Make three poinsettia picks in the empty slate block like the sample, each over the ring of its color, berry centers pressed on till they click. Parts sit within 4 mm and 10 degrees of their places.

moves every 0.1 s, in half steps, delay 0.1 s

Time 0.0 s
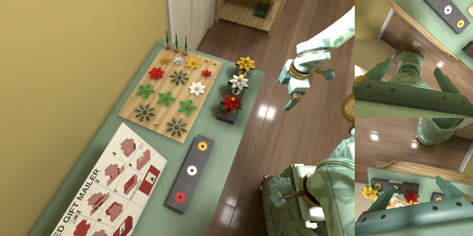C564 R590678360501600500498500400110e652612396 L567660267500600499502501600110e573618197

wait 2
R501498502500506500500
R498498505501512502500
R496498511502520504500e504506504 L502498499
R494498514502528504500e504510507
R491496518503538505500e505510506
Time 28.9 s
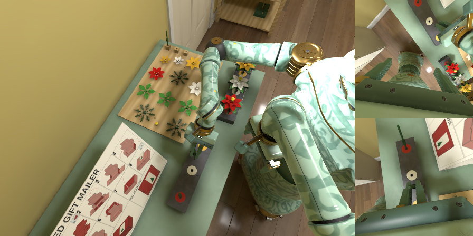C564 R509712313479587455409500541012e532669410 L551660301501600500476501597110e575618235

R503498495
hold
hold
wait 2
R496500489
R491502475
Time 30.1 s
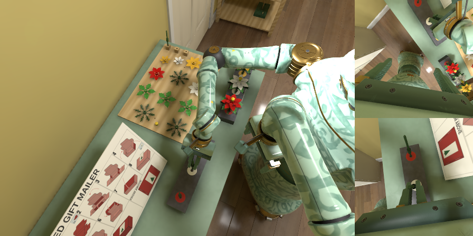C564 R506714304480587454408500540012e529671400 L551660301500600500476501597110e575618235

R502516500
R502524500
R500530500
R500526502
R502516502
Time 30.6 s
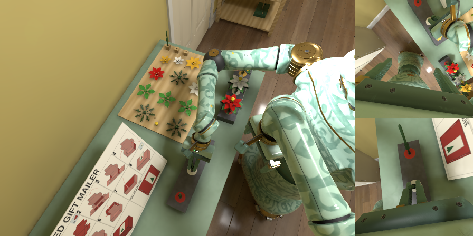C564 R506721304480586454408500540012e530674400 L551660301500600500476501597110e575618235

R502508502
hold
hold
R502504500502500500521
hold
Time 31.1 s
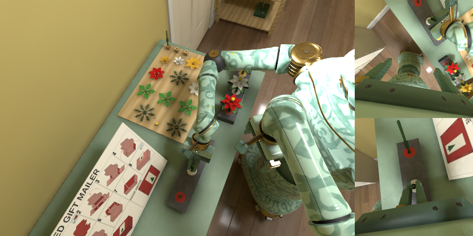C564 R506722304480586453408500540012e530675400 L551660301500600500476501597110e575618235

R500502500
hold
R503490504
R506482509
R510464520
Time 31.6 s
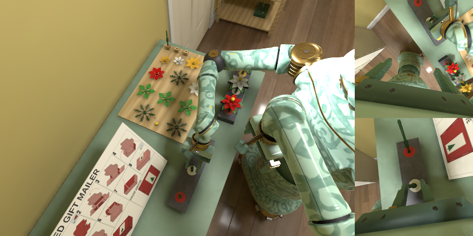C564 R506722304480587454408500540033e530675400 L551660301500600500476501597110e575618235

R515440532
R512426549500502500500
R506428568500506500500
R493444585500514498500
R479466596500522498500
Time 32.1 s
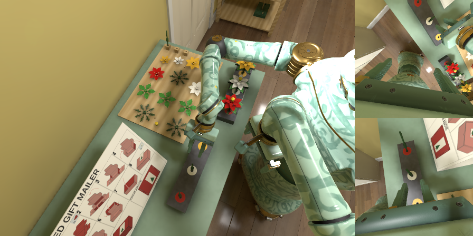C564 R508706317478586455410499543033e532667411 L551660301500600500476500597110e575618235

R469484603500528500500
R465494606500530500500
R465496607502528500500
R467496605502528500500
R469498605500530500500
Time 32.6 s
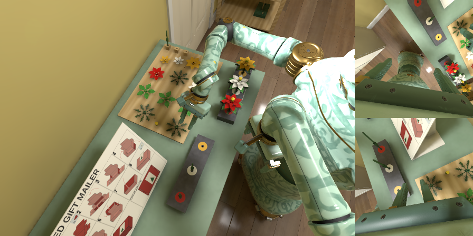C564 R499702345468587462423500564033e542664431 L551660301500600500476500597110e575618235

R473498606500530500500
R476498609500530500500
R476496609502528500500
R478498609502530500500
R480498608502530500500
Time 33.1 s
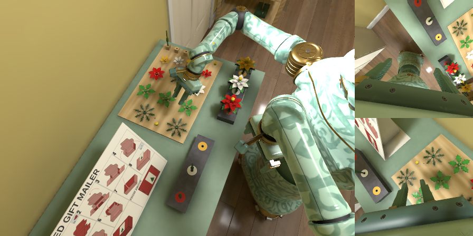C564 R492702374459587472444500583033e557663445 L551660301500600500476500597110e575618235

R482498610500530500500
R484496610500530500500
R487498611500530502500
R490498608502530502500
R493496610502532500500
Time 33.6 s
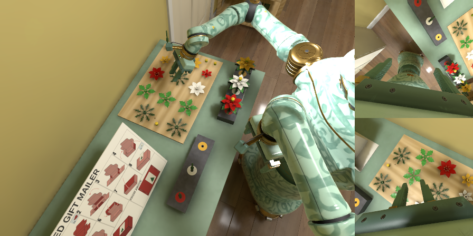C564 R487702404452586485469500595033e570661454 L551660301500600500476500597110e575618235

R495498611500532500500
R497498611500532500500
R499498611502530500500
R503498610502530500500
R505498611500532500500
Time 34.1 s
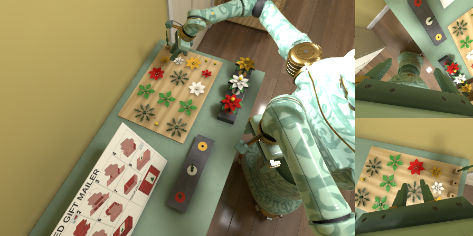C564 R485701434450587499498500600033e580658458 L551660301500600500476500597110e575618235

R507498611500532500500
R509498611502532502500
R510498606502530502500
R512498598500528500500
R511498580500522500500
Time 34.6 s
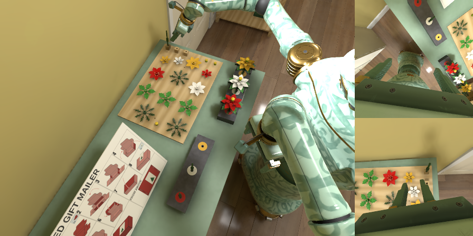C564 R486701461451587512524500597033e585656460 L551660301500600500476500597110e575618235

R509498553502516500500
R506498527
R502498510500504500500
R500498502
hold
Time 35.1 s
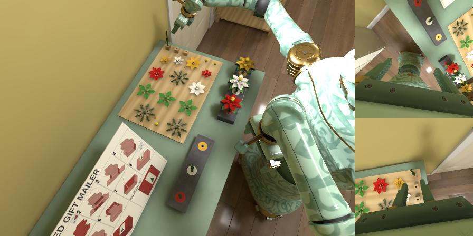C564 R488701474454587518537500593033e585656460 L551660301500600500476501597110e575618235

hold
R494508501
R489522504
R479540508
R470554511
R468558511
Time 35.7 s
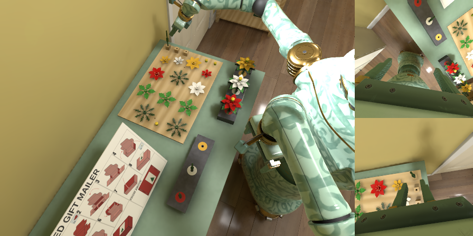C564 R484707476454587518537500593033e582658459 L551660301500600500476501597110e575618235

R471554510
R477544509
R483532508
R487524505
R491518504
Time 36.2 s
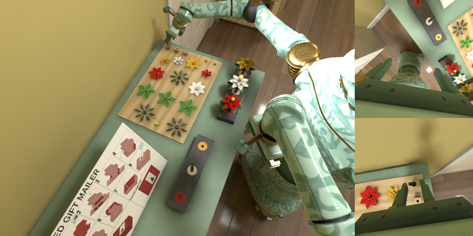C564 R477720478454587518537500593033e574663456 L551660301500600500476501597110e575618235

R494510501
hold
hold
R502498500502500500496
hold
